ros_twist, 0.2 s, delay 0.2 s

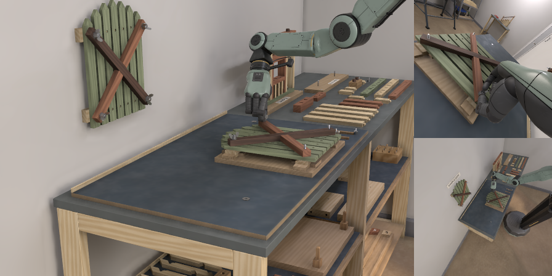R 614 -82 77, 0 0 -100, -21 98 0, 5, tips 22 39 129, 24 74 131, 8 52 90, -14 49 79. Base. Camera -33 1626 580, 43 -86 -29, -90 -44 -2

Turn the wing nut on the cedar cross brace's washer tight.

twist: {linear: {x: -0.004, y: -0.004, z: -0.003}, angular: {x: 0.01, y: 0.01, z: -1.59}}
gripper: {position: 0.005}
thumb: {thumb_x: 0.000, thumb_y: 0.000, thumb_z: 0.000}
index: {index_x: 0.000, index_y: 0.000, index_z: 0.000}
middle: {middle_x: 0.000, middle_y: 0.000, middle_z: 0.000}
ring: {ring_x: 0.000, ring_y: 0.000, ring_z: 0.000}
cmd_vel: {linear: {x: 0.000, y: 0.000}, angular: {z: 0.00}}
